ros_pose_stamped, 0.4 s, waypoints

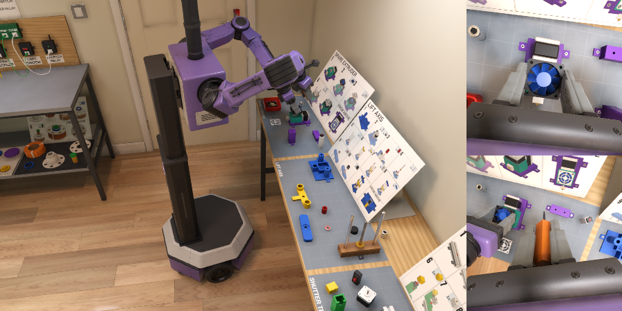R 506 -115 234, 44 13 -89, 28 -96 0, 20. L 526 20 82, 48 -10 -87, -20 -98 0, 49. Base. Camera -204 -1418 1119, 20 74 -64, 95 -30 -5
right_pose: {position: {x: 0.5063, y: -0.1150, z: 0.2337}, orientation: {x: -0.962, y: -0.139, z: -0.231, w: 0.034}}
right_gripper: {position: 0.0202}
left_pose: {position: {x: 0.5259, y: 0.0195, z: 0.0817}, orientation: {x: 0.962, y: -0.100, z: 0.254, w: 0.025}}
left_gripper: {position: 0.0488}
base: {forward: 0.0000, left: 0.0000, turn_left: 0.000}

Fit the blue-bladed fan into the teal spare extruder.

right_pose: {position: {x: 0.5062, y: -0.1150, z: 0.2338}, orientation: {x: -0.962, y: -0.139, z: -0.232, w: 0.034}}
right_gripper: {position: 0.0000}
left_pose: {position: {x: 0.5261, y: 0.0198, z: 0.0743}, orientation: {x: 0.962, y: -0.100, z: 0.255, w: 0.026}}
left_gripper: {position: 0.0388}
